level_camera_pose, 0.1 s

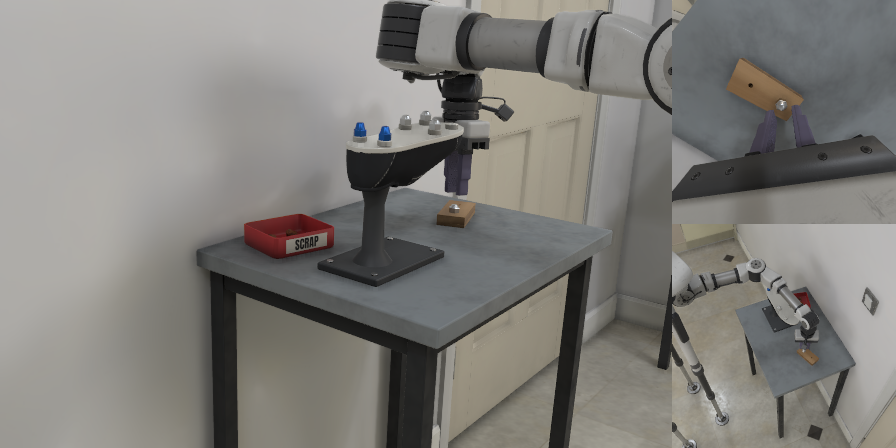R 223 326 1349, 0 100 -7, 46 -6 -88, 23. Base. Camera 392, 1 28 96, 100 -3 0
R556581587500600493546494412023 B500500500

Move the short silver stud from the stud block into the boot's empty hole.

R556583588500600493546494412028
